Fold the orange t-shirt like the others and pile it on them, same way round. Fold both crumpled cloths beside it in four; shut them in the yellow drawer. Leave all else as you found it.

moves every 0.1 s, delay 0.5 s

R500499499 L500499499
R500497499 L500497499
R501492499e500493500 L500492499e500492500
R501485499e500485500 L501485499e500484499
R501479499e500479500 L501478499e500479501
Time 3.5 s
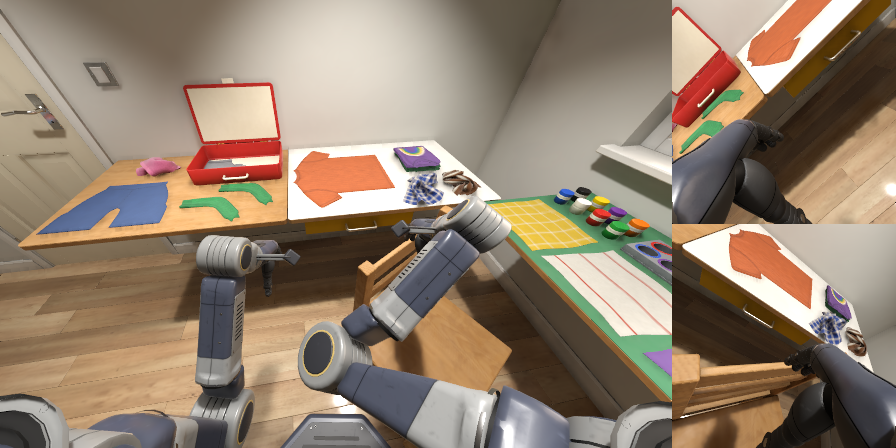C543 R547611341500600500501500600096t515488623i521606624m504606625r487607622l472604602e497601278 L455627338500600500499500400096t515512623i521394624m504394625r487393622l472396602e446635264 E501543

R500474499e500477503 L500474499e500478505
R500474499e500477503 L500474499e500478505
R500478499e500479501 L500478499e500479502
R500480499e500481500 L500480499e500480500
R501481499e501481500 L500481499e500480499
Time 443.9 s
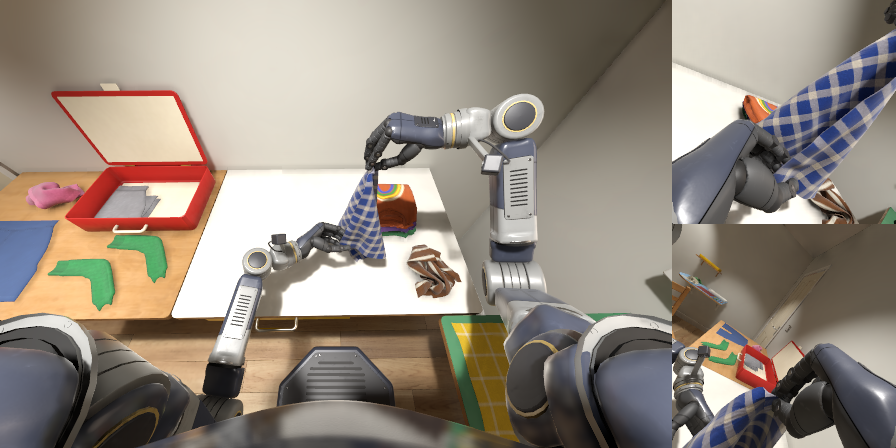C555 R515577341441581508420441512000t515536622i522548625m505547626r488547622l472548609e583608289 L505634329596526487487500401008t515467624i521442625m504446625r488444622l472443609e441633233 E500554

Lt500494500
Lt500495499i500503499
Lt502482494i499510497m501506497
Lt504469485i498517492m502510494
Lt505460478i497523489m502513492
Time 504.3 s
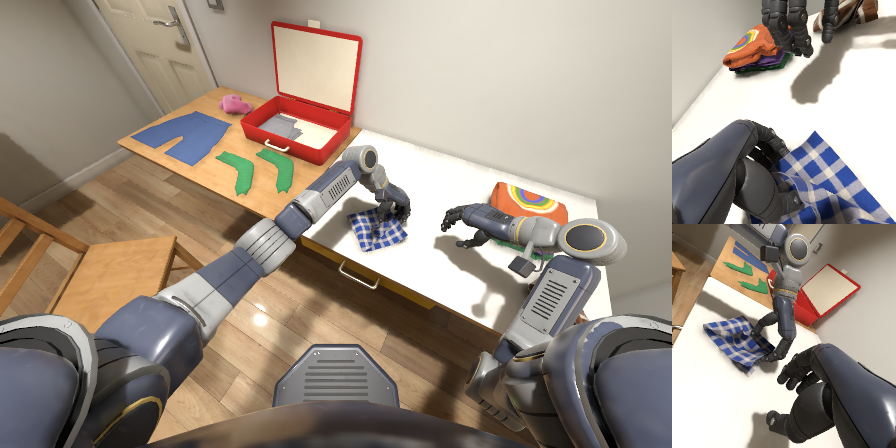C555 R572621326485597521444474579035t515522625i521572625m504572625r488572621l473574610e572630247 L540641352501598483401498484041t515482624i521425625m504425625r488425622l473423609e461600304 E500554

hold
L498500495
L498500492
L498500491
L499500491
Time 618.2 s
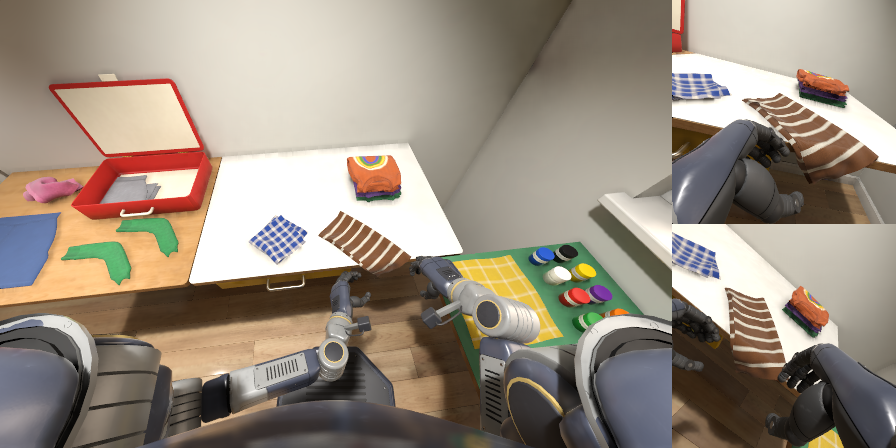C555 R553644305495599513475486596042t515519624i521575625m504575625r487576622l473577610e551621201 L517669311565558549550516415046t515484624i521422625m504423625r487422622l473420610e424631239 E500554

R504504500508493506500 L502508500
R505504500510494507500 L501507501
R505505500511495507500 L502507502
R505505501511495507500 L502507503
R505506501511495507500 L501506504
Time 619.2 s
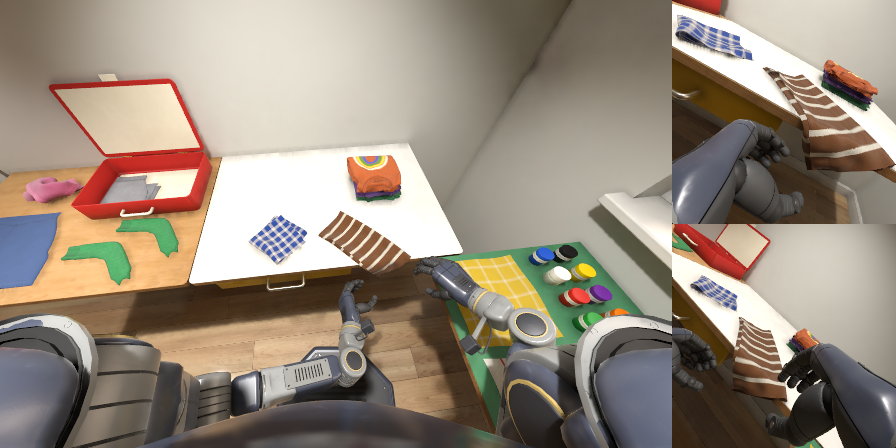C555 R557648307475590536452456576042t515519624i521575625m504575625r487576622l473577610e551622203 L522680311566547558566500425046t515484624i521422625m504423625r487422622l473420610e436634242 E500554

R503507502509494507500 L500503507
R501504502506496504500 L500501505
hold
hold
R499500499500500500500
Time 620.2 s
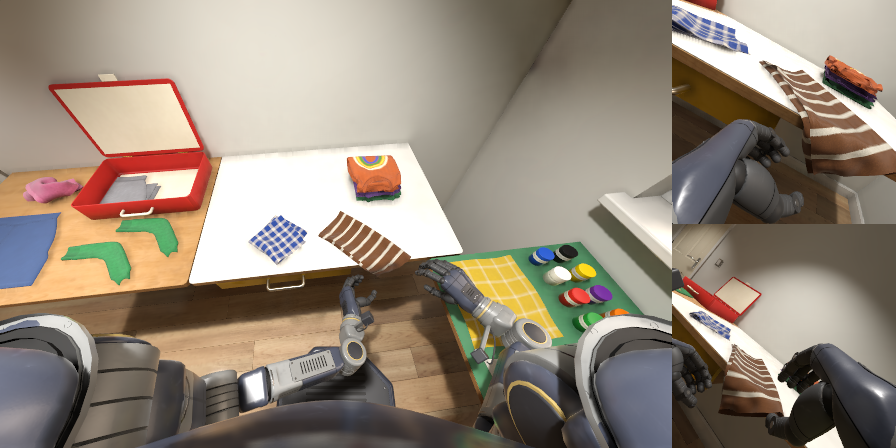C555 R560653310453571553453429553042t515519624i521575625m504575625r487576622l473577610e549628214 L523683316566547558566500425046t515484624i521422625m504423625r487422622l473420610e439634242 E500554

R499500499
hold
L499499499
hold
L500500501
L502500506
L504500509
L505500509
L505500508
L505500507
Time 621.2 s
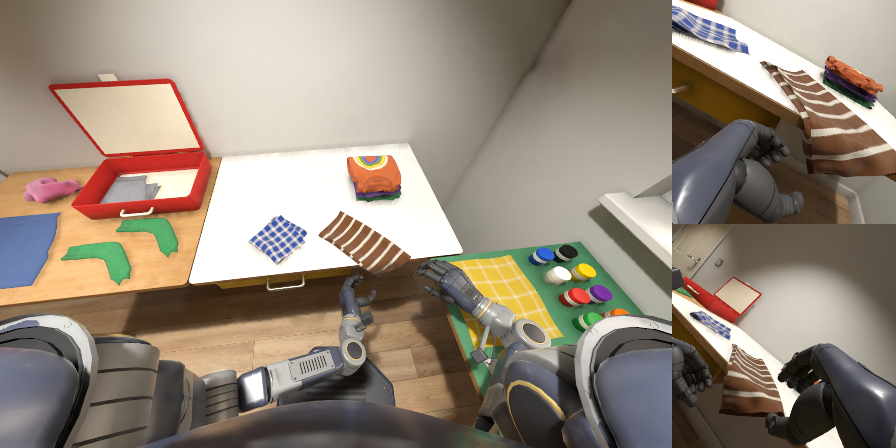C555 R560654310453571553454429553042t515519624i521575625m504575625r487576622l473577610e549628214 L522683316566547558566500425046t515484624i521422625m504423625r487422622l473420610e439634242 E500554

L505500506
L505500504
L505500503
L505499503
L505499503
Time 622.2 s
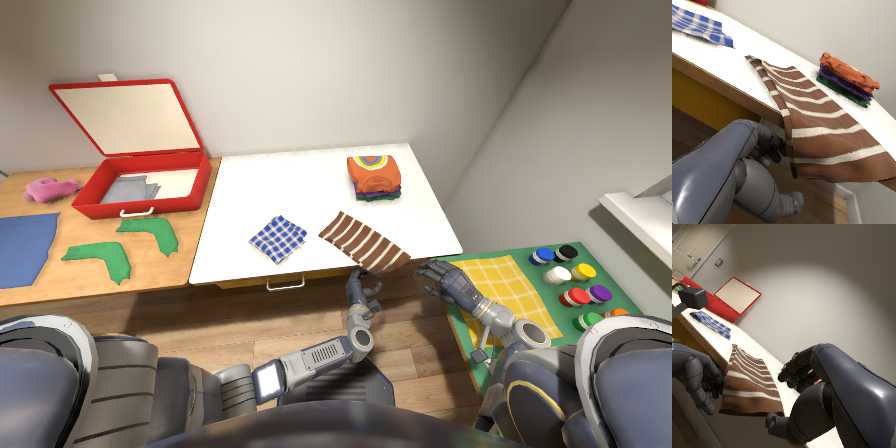C555 R560654310453571553454429553042t515519624i521575625m504575625r487576622l473577610e549628214 L528684323566547558566500425046t515484624i521422625m504423625r487422622l473420610e446634244 E500554

L507499500
L506498499
L505499498
L504498497
L503497495
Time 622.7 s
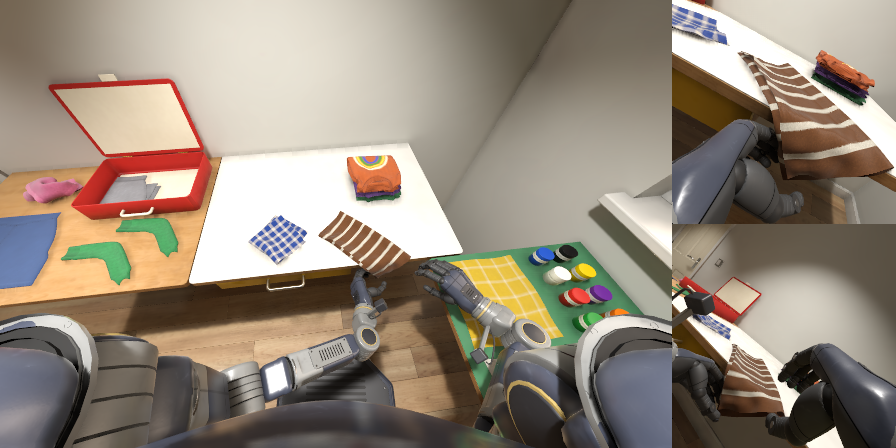C555 R560654310453571553454429553042t515519624i521575625m504575625r487576622l473577610e549628214 L532684324566547558566500425046t515484624i521422625m504423625r487422622l473420610e450634245 E500554

L502495493
L501494492
L501494491
L501493491
L501493491
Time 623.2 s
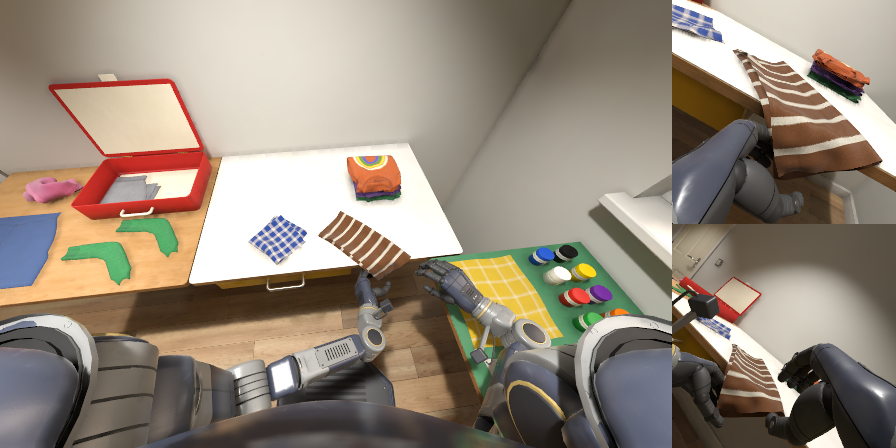C555 R560654310453571553454429553042t515519624i521575625m504575625r487576622l473577610e549628214 L535683323566547558566500425046t515484624i521422625m504423625r487422622l473420610e453634246 E500554

L501493492
L500493494
L500492494
L500492494
L500491495
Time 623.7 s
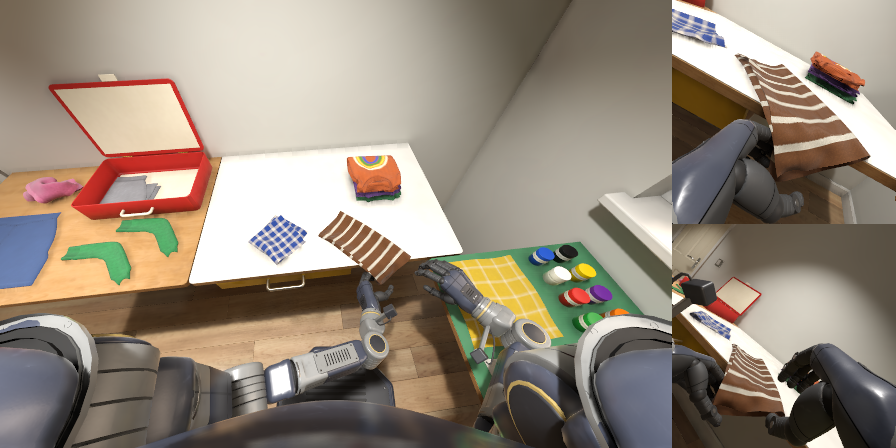C555 R560654310453571553454429553042t515519624i521575625m504575625r487576622l473577610e549628214 L536680319566547558566500425046t515484624i521422625m504423625r487422622l473420610e452634245 E500554

L500491495
L500490496
L499490496
L499489496
L500489496
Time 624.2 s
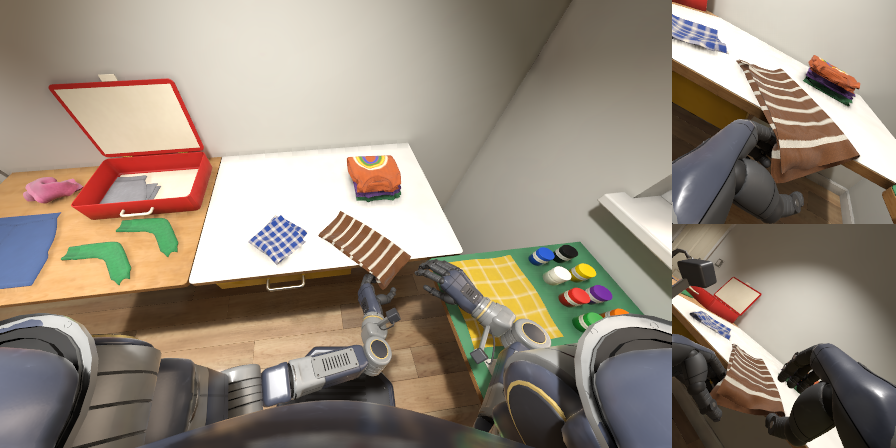C555 R560654310453571553454429553042t515519624i521575625m504575625r487576622l473577610e549628214 L537676316566547558566500425046t515484624i521422625m504423625r487422622l473420610e450634245 E500554

L500491497
hold
hold
hold
hold
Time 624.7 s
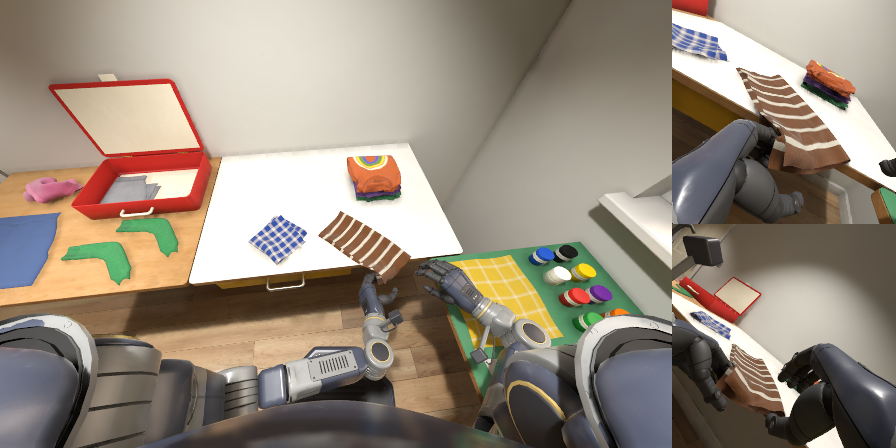C555 R560654310453571553454429553042t515519624i521575625m504575625r487576622l473577610e549628214 L537671314566547558566500425046t515484624i521422625m504423625r487422622l473420610e448634244 E500554

hold
hold
hold
L499499499
hold
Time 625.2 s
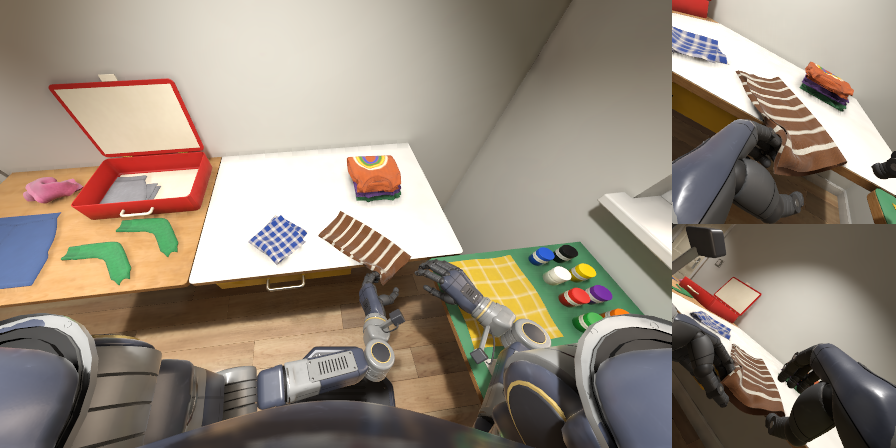C555 R560654310453571553454429553042t515519624i521575625m504575625r487576622l473577610e549628214 L537669313566547558566500425046t515484624i521422625m504423625r487422622l473420610e448634244 E500554

L499498500498500497500
L499495500495500493500
L498493501492500491500
L498493501492500490500
L498493501492500490500
L498493501492500490500
L498493501492500490500
L498493501492500490500
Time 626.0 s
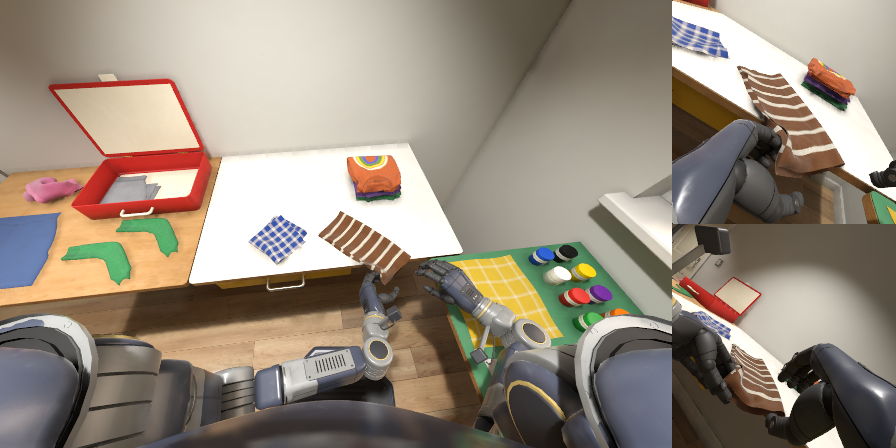C555 R560654310453571553454429553042t515519624i521575625m504575625r487576622l473577610e549628214 L537668313570545556566492425046t515484624i521422625m504423625r487422622l473420610e447634244 E500554

L498493501492500490500
L498493501492500490500
L499493501493500490500
L499493501493500490500
L498494500492500490500
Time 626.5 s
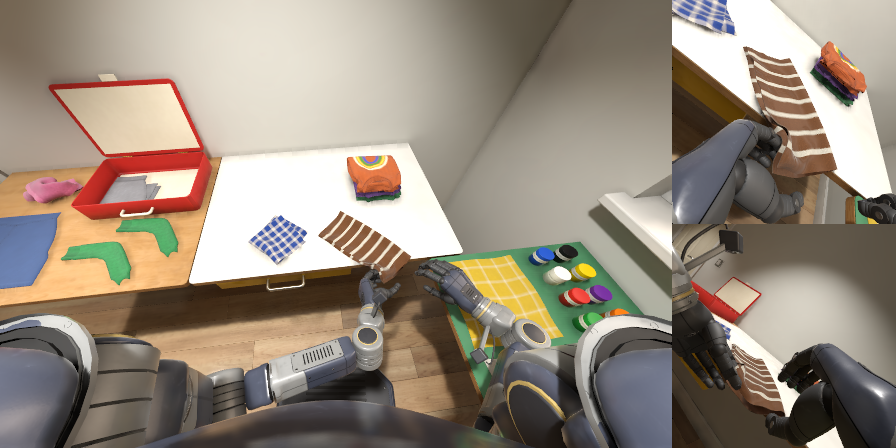C555 R560654310453571553454429553042t515519624i521575625m504575625r487576622l473577610e549628214 L537664314578539549562468428046t515484624i521422625m504423625r487422622l473420610e443634243 E500554

L498493500492500490500
L499493501492500490500
L499494501492500490500
L499495500494500493500
L499497500498500497500
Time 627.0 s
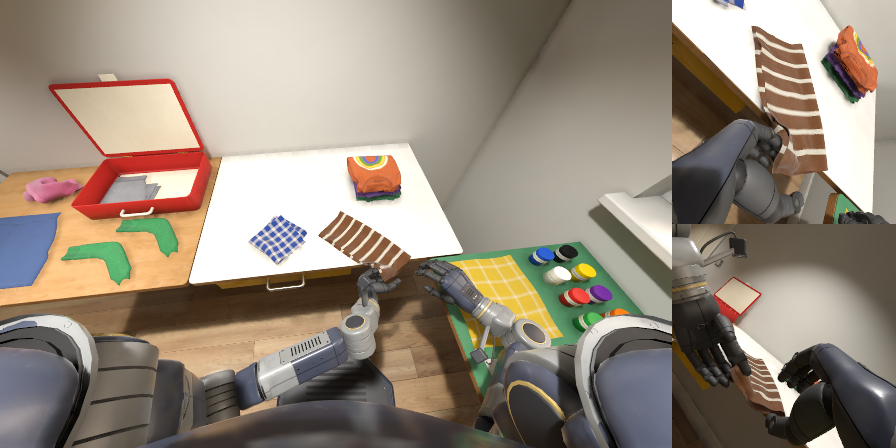C555 R560654310453571553454429553042t515519624i521575625m504575625r487576622l473577610e549628214 L536660315584531544554446435046t515484624i521422625m504423625r487422622l473420610e439634242 E500554

hold
L499500499
hold
hold
R494503504500498500500t500497500i500503500m500503500r500503500l500504500
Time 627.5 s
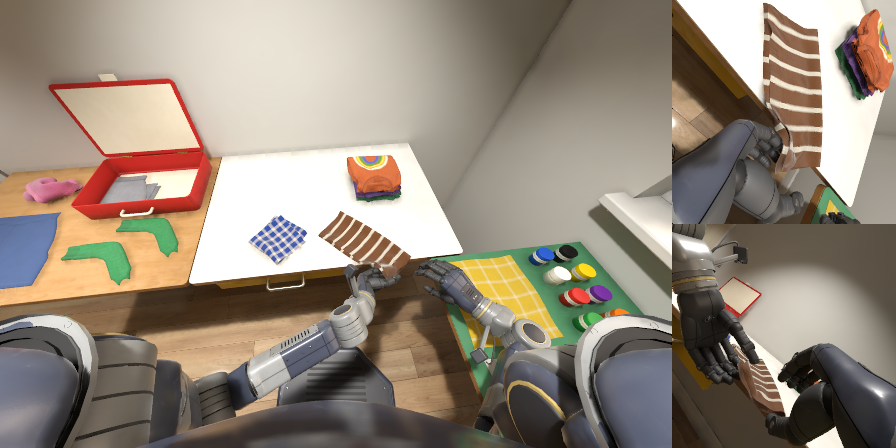C555 R560654310453571553454429553042t515519624i521575625m504575625r487576622l473577610e549628214 L536657315588523541544431443046t515484624i521422625m504423625r487422622l473420610e437634240 E500554

R489506508500496500500t500488500i500512500m500512500r500512500l500512500
R488507510500496500500t500487500i500513500m500512500r500512500l500509500
R488508509500496500500i500509500
R488507508500496500500l500503499
R489507508500496500500
R490506508500496500500
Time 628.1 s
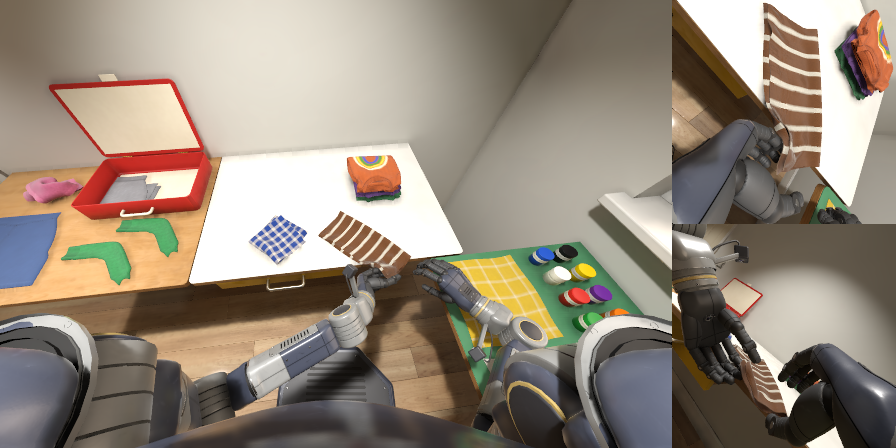C555 R558655311452571552453429552044t515517624i521577625m503577625r487577622l473579610e550629215 L536657315589522541544431443046t515484624i521422625m504423625r487422622l473420610e437634240 E500554

R490506508500496500500
R491506507501496499500
R491505507501496499500
R491505506500496500500
R492505506500496500500
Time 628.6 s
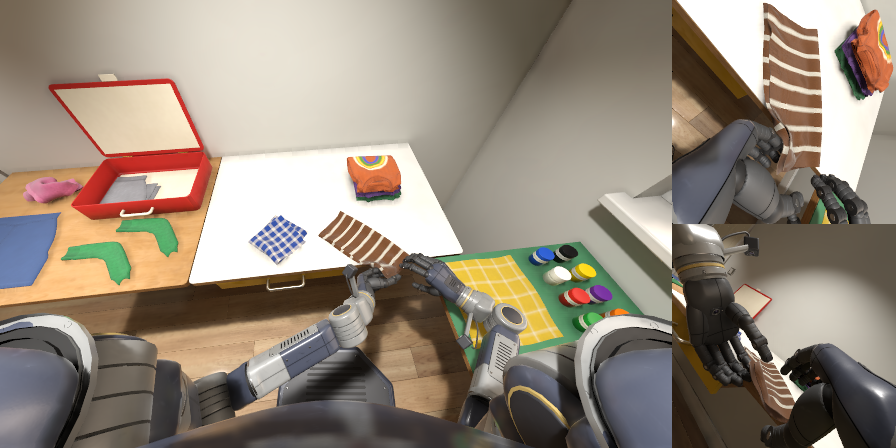C555 R552659316448571548449429549067t515505624i521588626m503588625r487588622l473589609e550631220 L536657315589522541544431443046t515484624i521422625m504423625r487422622l473420610e437634240 E500554

R493504505500497500500
R493504504
R493504504
R493504504
R494504504
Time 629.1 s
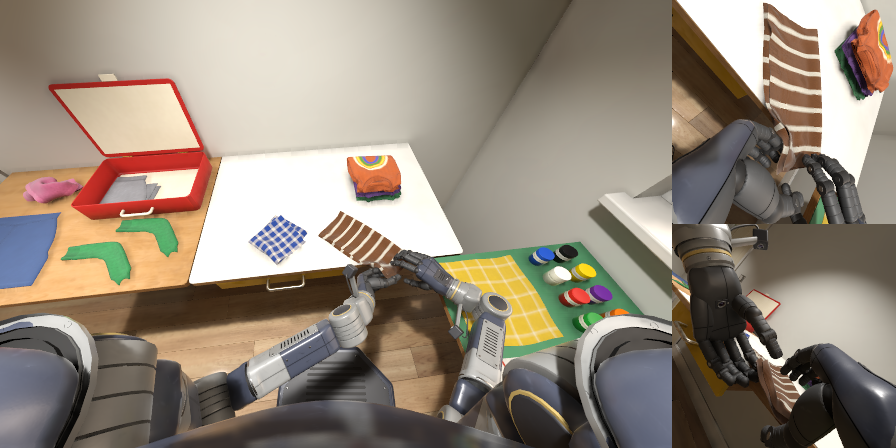C555 R547662320445571544445429544067t515505624i521588626m503588625r487588622l473590609e550632227 L536657315589522541544431443046t515484624i521422625m504423625r487422622l473420610e437634240 E500554

R494503504
R494502504
R494502503
R494501503
R493501504
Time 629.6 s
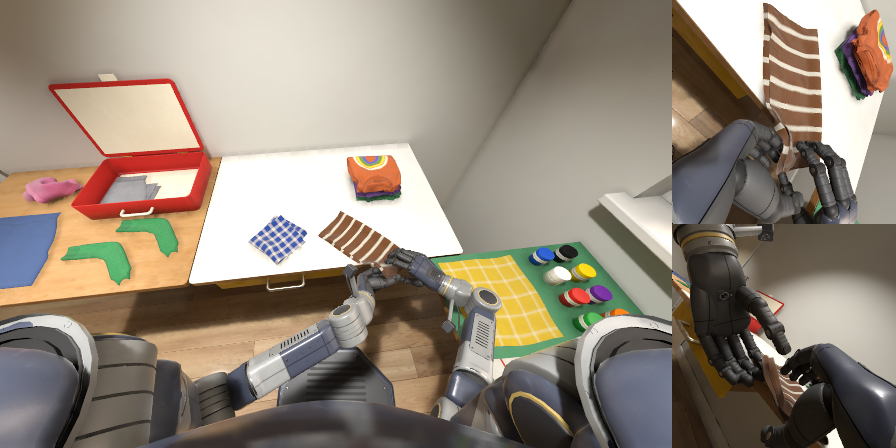C555 R543665323444570543444429543067t515505624i521588626m503588625r487588622l473590609e549633230 L536657315589522541544431443046t515484624i521422625m504423625r487422622l473420610e437634240 E500554

R493500505
R493500504
R494500503
R495499502
R497498502
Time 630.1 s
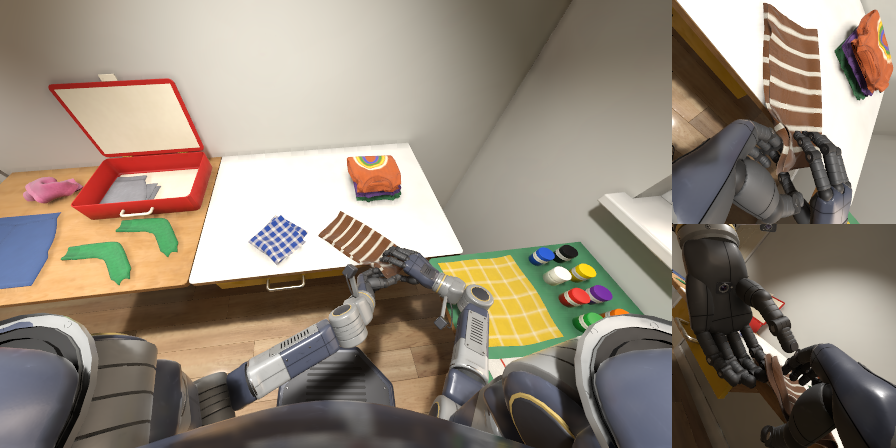C555 R540666325444571543444429543067t515505624i521588626m503588625r487588622l473590609e549633231 L536657315589522541544431443046t515484624i521422625m504423625r487422622l473420610e437634240 E500554

R498496501
R498494501
R498492500
R499490500
R499489500
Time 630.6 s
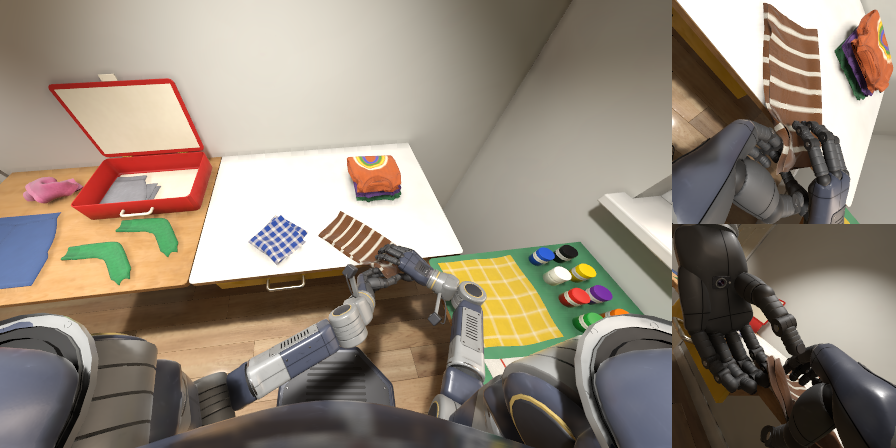C555 R537667328444571543444429543067t515505624i521588626m503588625r487588622l473590609e550633231 L536657315589522541544431443046t515484624i521422625m504423625r487422622l473420610e437634240 E500554

R499493499
hold
hold
hold
R500499499t500509500i500492500m501492500r500492500l500492500 L499501499
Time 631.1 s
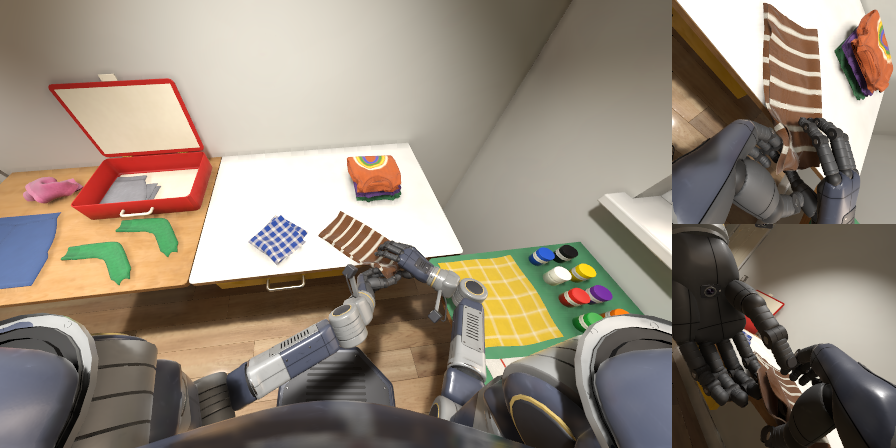C555 R537663328444571543444429543067t515505624i521588626m503588625r487588622l473590609e550633231 L536657315589522541544431443046t515484624i521422625m504423625r487422622l473420610e437634240 E500554

R501499498t500513500i500488500m501488500r500488500l500488500 L499502499
R501498498t500512500i500489500m500488500r500488500l500489500 L499502499
R501498498t500511500i500488500m500488500r500488500l500489500 L499502498
R501498498t500510500i500488500m500489500r500488500l500488500 L499502498
R501498498t500509500i500489500m500489500r500492500l500489500 L499502499
R501498498t500508500i500494500m500496500r500494500l500496500 L499502499
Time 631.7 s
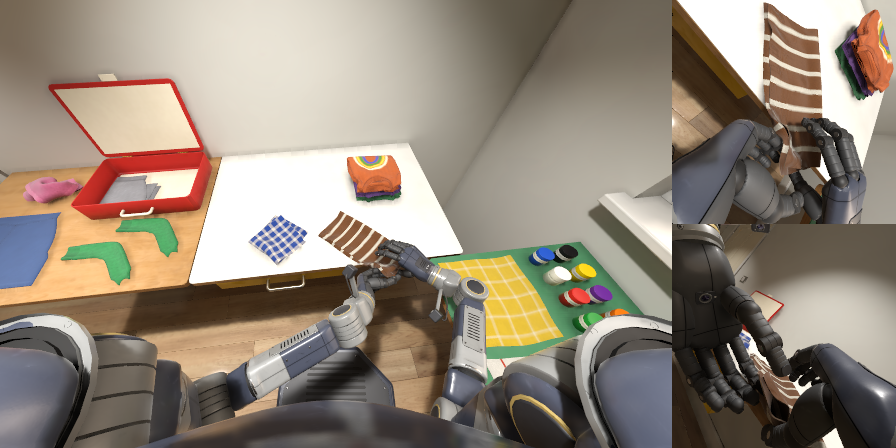C555 R537662328444570543444429543060t515509624i521584626m504584625r487584622l473585610e550633230 L536657315589522541544431443046t515484624i521422625m504423625r487422622l473420610e437634240 E500554

R501498498t500503500i500497500m500497500l500498500
R501498498m500501500r500497500l500498500 L499501498
R501498498t500504499i500495499m500498500r500493500l500493500 L499502498
R501498499t500502500i500499500r500499500l500499500 L499502498
R501498499t500505499i500497499m500499500r500496500l500496500 L499502499
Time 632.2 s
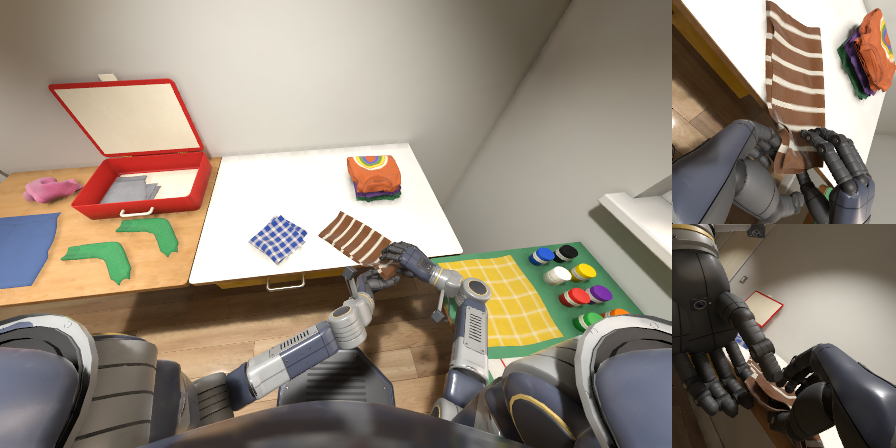C555 R537661328444571543444429543025t515525624i521565626m504566625r487567622l473568609e550633230 L536659315589522541544431443046t515484624i521422625m504423625r487422622l473420610e436634240 E500554

R501499498t500500501i500502500r500503500l500503500 L499502499
R501499498 L498502499
R501500498t500499500 L499502498
R501501498 L499502498
R501502498 L499502498
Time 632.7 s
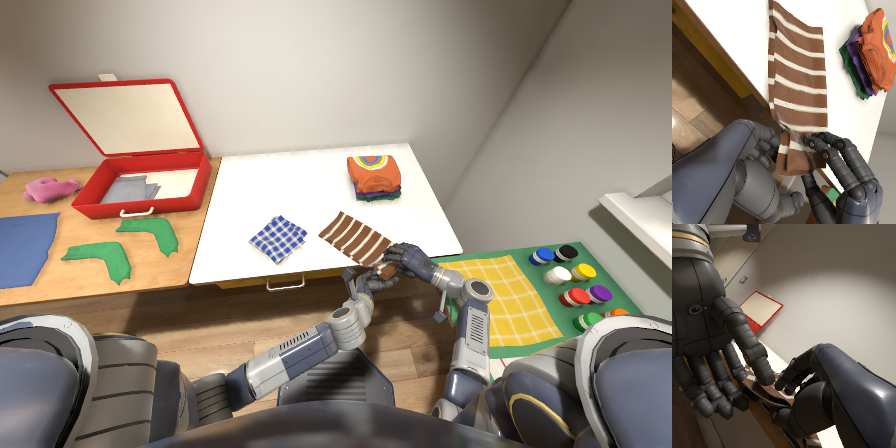C555 R538660327444571543444429543018t515530624i521562625m504564625r487561622l473564609e550633230 L536660314589522541544431443046t515484624i521422625m504423625r487422622l473420610e436634240 E500554

R501501498 L499502499
R501501498 L499501499
R501501498 L499501499
hold
hold
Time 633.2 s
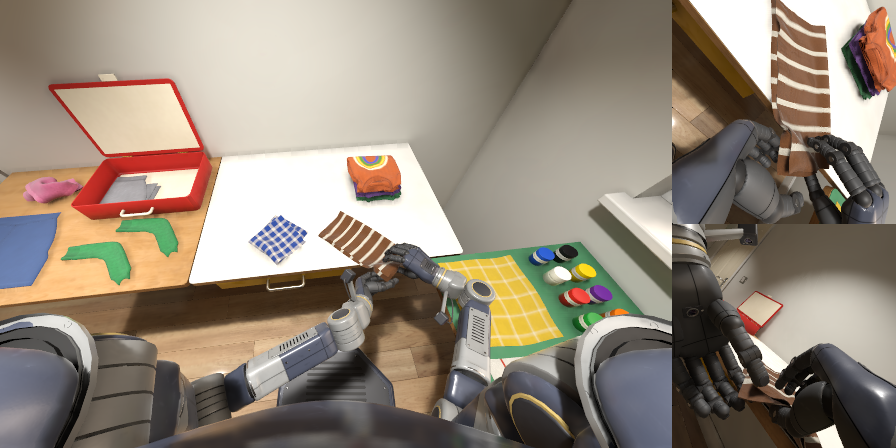C555 R539661326444571543444429543018t515530624i521563625m504564625r487564622l473566609e550633230 L535661314589522541544431443046t515484624i521422625m504423625r487422622l473420610e435634240 E500554

R499500499
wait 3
R500500499t500503500i500497500m500497500r500495500l500496500
R501501498t500504500i500496500m500495500r500494500l500495500
R501501498i500496500r500494500l500495500
R501501498t500504500i500495500m500495500r500494499l500494500
